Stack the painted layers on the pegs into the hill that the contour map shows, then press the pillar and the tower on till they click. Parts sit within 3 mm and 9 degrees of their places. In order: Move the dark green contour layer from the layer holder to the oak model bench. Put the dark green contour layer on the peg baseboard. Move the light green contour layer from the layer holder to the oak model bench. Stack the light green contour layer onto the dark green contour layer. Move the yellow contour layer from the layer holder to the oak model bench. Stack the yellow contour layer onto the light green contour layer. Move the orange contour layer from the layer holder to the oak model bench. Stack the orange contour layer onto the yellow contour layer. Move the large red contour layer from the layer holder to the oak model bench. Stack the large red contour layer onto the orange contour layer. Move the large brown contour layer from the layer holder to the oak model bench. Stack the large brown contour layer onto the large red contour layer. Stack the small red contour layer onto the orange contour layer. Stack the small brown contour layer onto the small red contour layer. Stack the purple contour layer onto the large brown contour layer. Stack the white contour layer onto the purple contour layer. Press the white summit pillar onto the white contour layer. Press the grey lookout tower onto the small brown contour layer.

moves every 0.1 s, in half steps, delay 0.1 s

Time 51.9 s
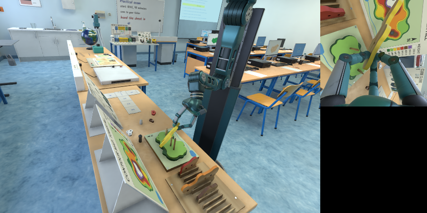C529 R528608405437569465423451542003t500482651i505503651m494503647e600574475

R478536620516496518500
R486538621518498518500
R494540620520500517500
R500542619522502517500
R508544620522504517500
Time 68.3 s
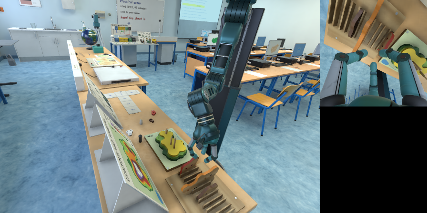C529 R556621368503600498450503586034t500474652i522513652m478513652e578566441

R521508481502504502500
R518508482
R516508484500500502500
R516508486500502502500
R514506488502502502500
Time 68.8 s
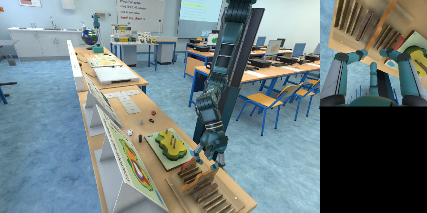C529 R561623363501600500451501587035t500474652i522513652m478513652e580565438

R510506489
R505502493
hold
hold
hold
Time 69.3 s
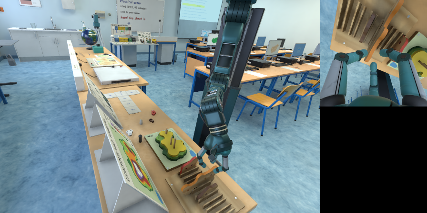C529 R563624360500600500452500588035t500474652i522513652m478513652e581565436

R500518502t500504500i496498500m504498500
R500534500
R500536500t500504500i496498500m504498500
R500528500m501499500
R500516500t500506498i492495497m508495497
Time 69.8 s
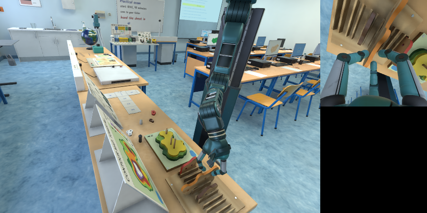C529 R563630361500600501452500588027t500478652i519511652m481511652e581565436

Rt500501500i499499500m502499500
Rt500504499i494497498m506496498
Rt500510496i488493494m512493494
Rt500503501i498499501m502499501
Rt500497501i500500502m496502502
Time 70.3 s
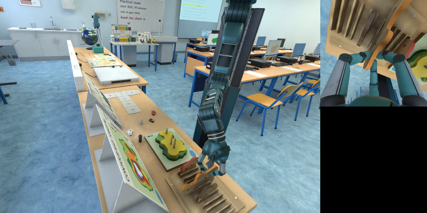C529 R563631361500600500452500588011t500483651i510506649m490506650e581565436

Rt500497501i501501503
Ri498499501
Ri497498500
Ri496498500
Ri496498500
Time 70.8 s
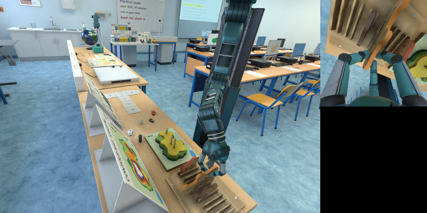C529 R563631361500600500452500588017t500480652i510506652m484509652e581565436

Ri496498500
Ri495497500
Rt500505498i494496496m506497497
Rt500515493i482490487m518490489
Rt500524487i473485476m528484480
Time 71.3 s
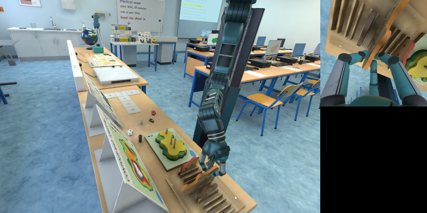C529 R563631361500600500452500588011t500480652i505503652m487508651e581565436

Rt500526485i473484475m525486480
Rt500525486m521488484
hold
Ri474485477
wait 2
R500472500
R499442506498496502500
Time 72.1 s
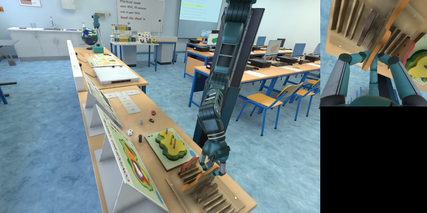C529 R563632361500600500452500588002t500482651i503502650m495503647e581565436

R498430534489478509500i475485478
R495434566480460517500
R491446598477450523500
R487462615476446527500
R482482623480448528500
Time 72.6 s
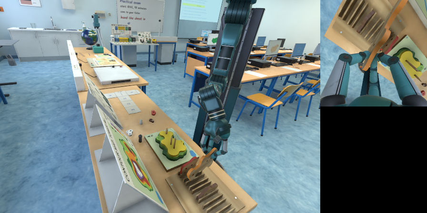C529 R562616373491599486432504573002t500482652i503502650m496503647e585571451

R476496624486454528500t500526485i476485479
R470508623492462529500
R468518621496468530500
R468524621500472530500
R468526621502476531500
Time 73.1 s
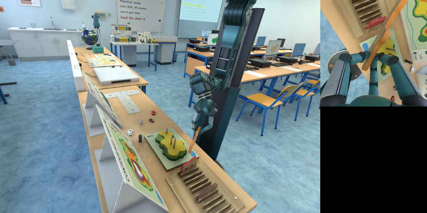C529 R554614405475591467409490541002t500482651i503502650m496503647e600574475

R466528619506482529500
R466530619508486529500
R468532617512490532500i476485480
R472534617516494534500
R472534617519498537500
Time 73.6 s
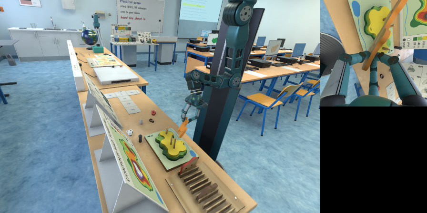C529 R545621436457583464410464525002t500482651i503502650m496503647e617572478

R472536617521502539500i477485480m519489483
R472538617525506540500
R473540615529508540500
R476540606529510538500
R481540596528512534500t500526484i477485480
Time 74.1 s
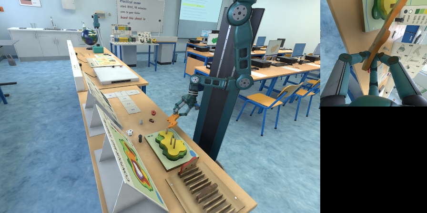C529 R536630468429568479429431516001t500482651i503502650m496503647e626569463

R487538583526512530500i477485480
R491536569525510525500i477485480
R495532556521508521500i478485481
R498530544516506516500i478485481
R507534525509504509500i478485481
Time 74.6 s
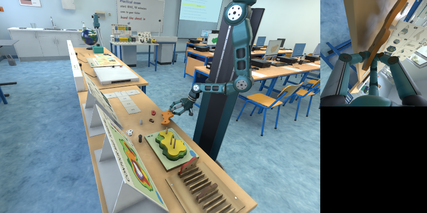C529 R532639489413549498451413504001t500482651i503502650m496503647e621569454

R513538508i478485481
R514538500502502498500t500525486i474485476
R510534499
R506524499
hold
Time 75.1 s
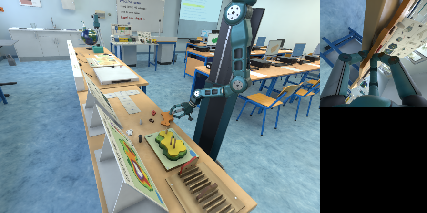C529 R534647492410544502456410501004t500479653i504502650m496503647e617570453

hold
hold
Rt500518491i480488485m514492491
Rt500494503i511507506m484509509
Rt500457505i547527509m453527512
Rt500441500i564537504m443533508
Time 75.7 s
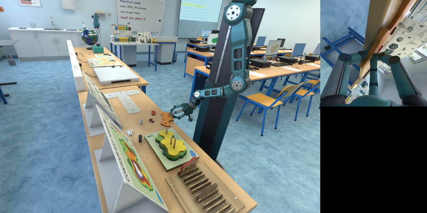C529 R534648492410544502456410501007t500478654i505503650m494504648e617570453

Rt500447495i552530500m448530498
Rt500474494i530517494m468518493
Rt500491497i515509495
Rt500497499
Rt500497499
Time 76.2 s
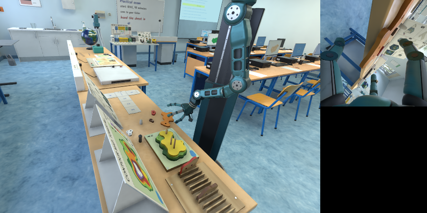C529 R534649492411546502454411501146t500417653i568539655m429541654e617570453

hold
Rt500499500
R504496501502498498500t500502501
R514490504504492497500
R515486506509486491500t500501500
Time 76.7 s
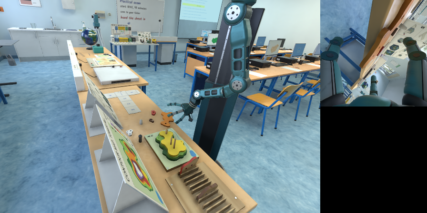C529 R534649492411546502454411500148t500414652i573542653m427542653e617570453

R509486507514478486500
R501486510518470482500t500506500i495497500m505497500
R496486514523464479500t500511500i490494500m509495500
R496484514525462475500t500511500m510494500
R494484513527460475500t500509499i492495499m509495499
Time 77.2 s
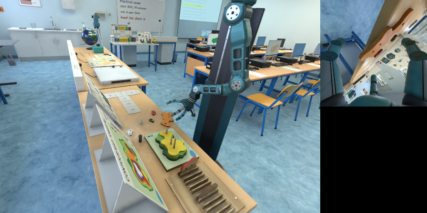C529 R536645494419558490445420476140t500421653i568539653m432539653e616570453

R492484511527458475500t500506499i491495499m509495499
R491484509525460475500t500505500i491495500m510494500
R489484507525460475500t500506500i490494500m511494500
R488486502525460475500t500507500i496497500m505497500
R486488498525458475500t500508500i496498500m504497500
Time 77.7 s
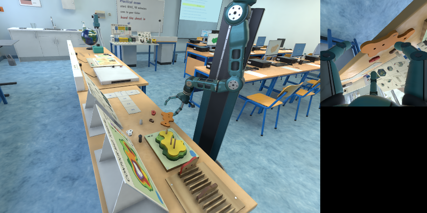C529 R535641496442579481446444437110t500433653i554531653m447530652e614572461

R484490496523458475500t500508500i496498500
R483494492523458475500t500499500i495497500m506497500
R481498487523458475500t500508500i482490498m518490498
R482500485522460475500t500501500i499500500m501500500
R482500485521462477500t500506500i497498500m502499500
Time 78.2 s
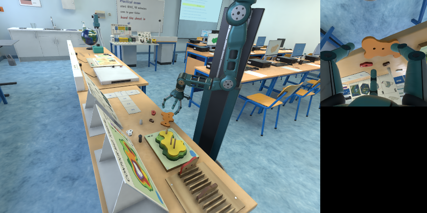C529 R532640495470594483467473410092t500441653i545526652m456525652e606574469

R484502486519464480500t500499500i508505501m491505501
R486504486516468482500t500501500i505503500
R488506486514474484500t500499500
R488506486512476485500
R491504489510480487500
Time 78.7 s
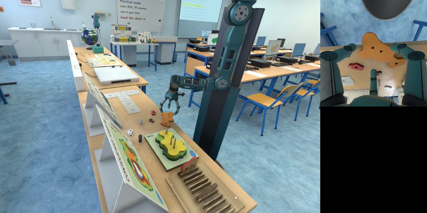C529 R528641491492599494494494400093t500445653i548527653m453527653e597574472

R493504491508484489500
R495502495505488493500
hold
hold
hold
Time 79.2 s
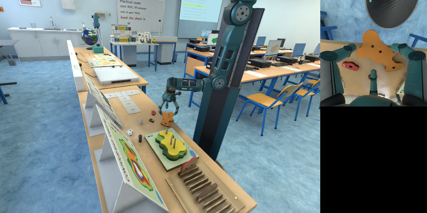C529 R527641490501600500507500400094t500444653i548528652m452527653e593574472

R502518498500502500500
R502536498t500503500i498499500m502499500
R500540498i497498500m503498500
R498532498t500506500i492495500m508495500
R500516500t500501500i499500500m501500500
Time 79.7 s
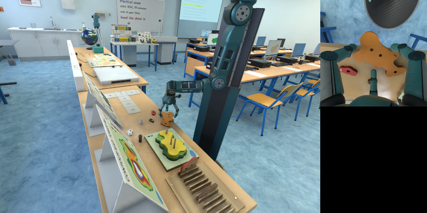C529 R527647489501600500506500400091t500446653i547527652m454527653e592574472

R500504500t500504500i495497500m505497500
Rt500499500i501501500m498501500
Rt500502500i498499500m502499500
Rt500505500i496497500m504498500
Rt500505500
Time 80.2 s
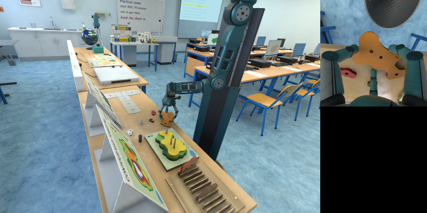C529 R527649489500600500506500400084t500450653i543525653m456525652e592574472

Rt500505500
Rt500501500i499499500m502499500
Rt500504499i494497499m506496499
Rt500508499i489494498m511494499
Rt500509498i487493497m513493498
Ri488493498
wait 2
R499480492496512503500
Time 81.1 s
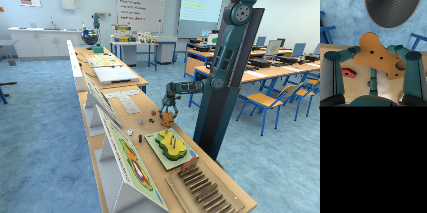C529 R527649489500600500506500400076t500455652i540523652m458524652e592574472

R498458482489528509500
R493452465482544516500
R490458450475556521500
R490462438469564522500
R489464432467568520500
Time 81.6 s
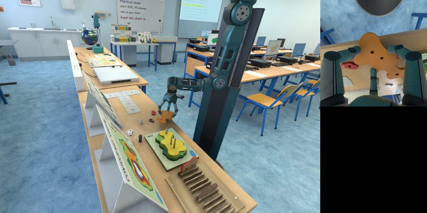C529 R526640482487599489477486404075t500456652i541523653m459523652e594574472

R488464426465568518500i487493497m511495498
R488464420463568517500i487493497m511495498
R489464416462568515500i487493497m511496498
R491464412462570511500i487494498m511496499
R495464413463568505500i487494498m511496499
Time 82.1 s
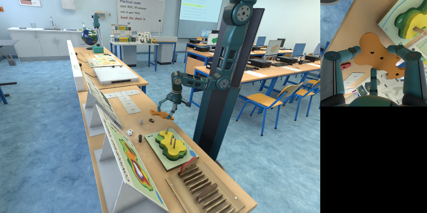C529 R522630461459588477431453444075t500456652i541523652m460523652e599574473

R497464413464566499500i487494498m511496499
R499466413469564494500i486493497m511496498
R502468411472562486500i486493497m512496498
R506470408475560478500i486494497m512497498
R510472407477558473500i487494497m512497498
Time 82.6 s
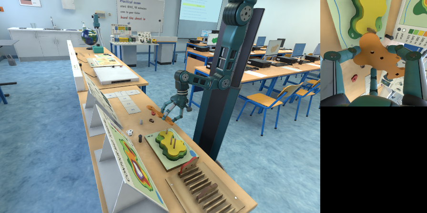C529 R522621438448583482415448508075t500456652i541523652m460523652e598574473

R515476405483558463500i487494498m512497498
R519480406485558458500i487494498m512497498
R519486416490554456500i487494497m512497498
R518496426494550455500i486494497m512497498
R516508442499544460500i486494497m512497498
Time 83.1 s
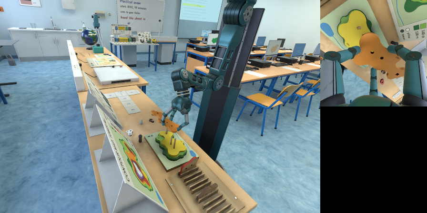C529 R527616415471596494422480559075t500456652i541523652m460523652e583573464

R514516455502536468500i487494498m512497498
R510518469501528476500t500505500i487494498m512498498
R507514479500522482500i487494498m512498498
R504508488501512490500i486494497m512498498
Ri486494498m512498498
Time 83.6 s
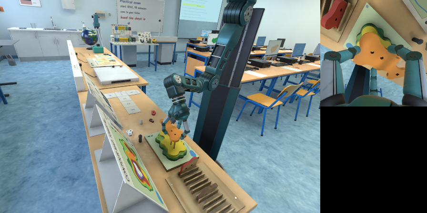C529 R531619404499600500442499581075t500456652i541523652m460523652e575570456

Ri487494498m512498498
Ri487494498m512498498
R500500500i486494498m512498498
R502500498i486494498m512498498
R503502496500502500500i486494498m512498498
R502506498i486494498m512498498
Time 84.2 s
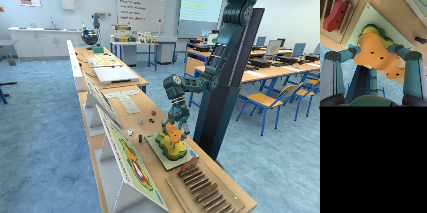C529 R532620403500600501443499582075t500456652i541523652m460523652e574570456

R502508500i486494498m512499498
R500512500i486494497m512499498
R500518500i486494497m512499498
R500530500i486494497m512499498
R500542500i487494498m512499498
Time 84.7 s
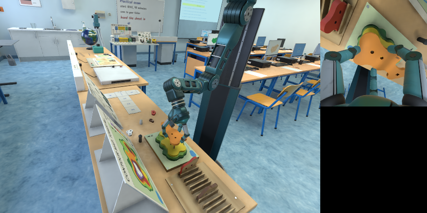C529 R532624403500600501444499583075t500456652i540523652m460523652e575570456

R500550500i487494498m512499498
R500550500i487494498m512499498
R500542500i487494498m512499499
R500532500i487494498m512499499
R500516502i486494498m512499499
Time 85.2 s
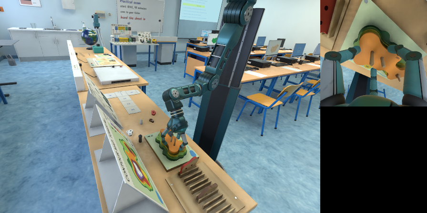C529 R532636403500600501444499583075t500456652i541523652m459523652e574570456

Ri486494497m512499498
Ri486494497m512499498
R500500500i486494498m512499498
Ri487495498m512499498
Rt500504499i490496498m509499499
Rt500501500i497499500m503500500
Rt500499500i501500500m499500500
Rt500499500m499501500
Rt500498500i501501500m498501500
Rt500497500i502501500m498501500
Rt500493500i505503500m495503500
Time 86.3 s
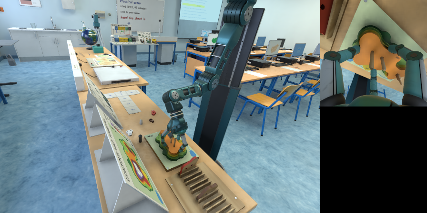C529 R532637403500600501444499583080t500454653i543525652m458525652e574570456

Rt500493500i505503500m495503500
Ri503502500m497502500
hold
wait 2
R500494500
R502486498
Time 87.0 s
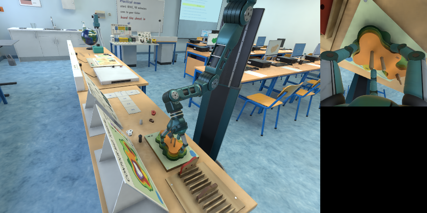C529 R532637403500600501444499583091t500447653i547527652m453527652e574570456

R503482496
R503480492500502498500t500503500i498499500m503498500
R504480488503502494500t500508500i493496500m508496500
R505480480503502494500t500512500i490494500m511494500
R507480477503502492500t500512500i490494500m510494500
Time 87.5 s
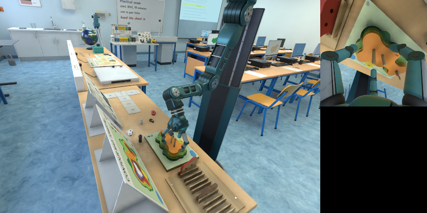C529 R533633401502600501444500583086t500450653i545526652m456526652e574570455

R510478473503502492500t500512500i490494500m510494500
R510478471503502492500t500512500i490494500m510494500
R510478467503502492500t500512500i489494500m510494500
R513478465503502492500t500505500i490494500m509495500
R512480467501502492500t500505500i495497500m504498500
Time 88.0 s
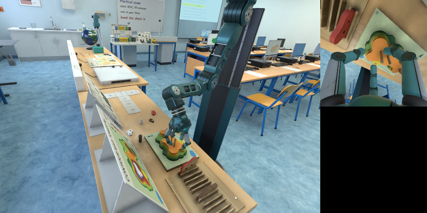C529 R535627394508600504446501584049t500469653i530517653m471517652e570567450

R514484468501502492500t500501500
R514486470503502492500t500505499i496498499m504498499
R514488470503502492500t500501500i498499500m502499500
R516492472503504494500t500503499i496498499m503498499
R516494474503504494500t500499500i500500501m500500501
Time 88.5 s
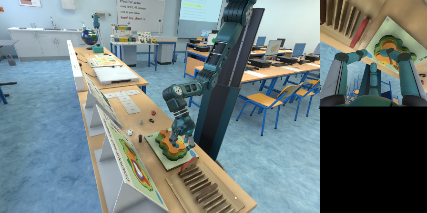C529 R539623385516599507448503585035t500475652i523513652m477513652e567564443

R515496476505502495500
R515500478504502497500
R515504480503502496500
R513504481503502496500i500500499
R512504483503502496500
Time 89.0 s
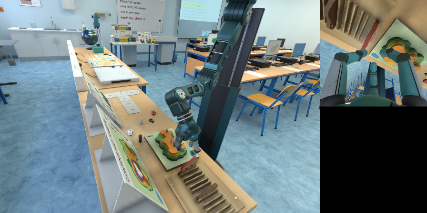C529 R544622379520597510450502587036t500474652i523513653m477513653e567561438

R514506488502502498500
R511506489502502498500
R510506489502502498500
R507504491502502498500
R505504495
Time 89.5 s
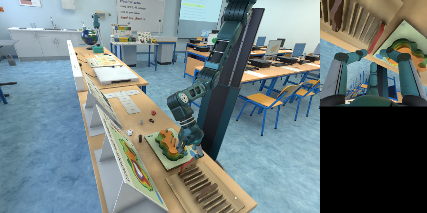C529 R547624375523597512452500587036t500474652i523513652m477513653e566560435

hold
hold
hold
R504516503t500504500i496498500m505497499
R507530505
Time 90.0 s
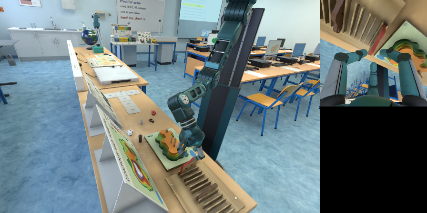C529 R547624375523597512452500588036t500474652i523513652m477513653e566559434

R507534505t500504500
R506528503t500504500i496498500m503498500
R504516501t500503499i496498498m504498498
Rt500510495i486492493m514492493
Rt500501500i499499500m501499500
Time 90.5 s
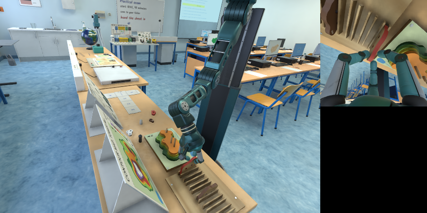C529 R549631375523596513452500588022t500480652i516509651m484509651e567559434

Rt500505498i494496497m506496497
Rt500514494i486492492m514492492
Rt500523487i475485481m525485481
Ri478487483m522487483
Rt500524486i481489486m519489486
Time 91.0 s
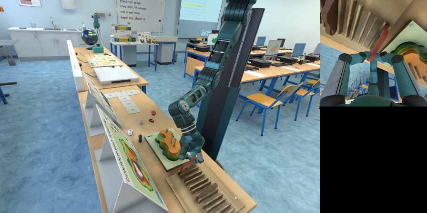C529 R549631375523597512452500588005t500483651i506504647m494504647e567559434

Rt500525486i483489487m518489487
Ri483489487m517489487
Ri483489487m517489486
Ri483489487m517488486
R500496500i483488487m517488487
R500470502i484488487m517488486
R501444506498496502500t500525485i484488487m516488486
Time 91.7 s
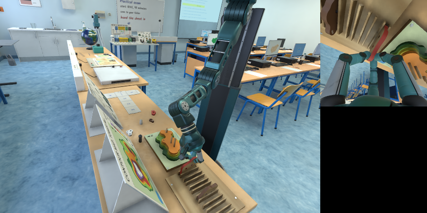C529 R549631375523597513452500588004t500483651i506504647m494504647e567559434

R502440529487484510500i484488487m516487486
R505452557477470519500i484488487m516487487
R506462590470460526500i485487487m516487487
R507470612467454534500i485487487m516487487
R506482626471454537500i485487487m515486486
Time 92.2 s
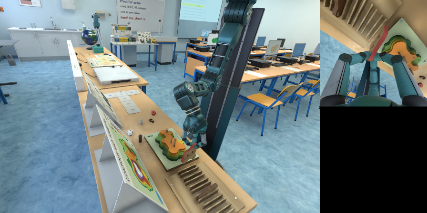C529 R549618386509600500436506577004t500483651i506504647m494504647e576569449

R501496631479460540500t500526484i485487487m515486486
R493510630487468541500i485486487m515486486
R485520627493474541500i486486488m515486487
R479526626499480540500t500525485i486486488m514486487
R477532626505484541500i486486488m514486487
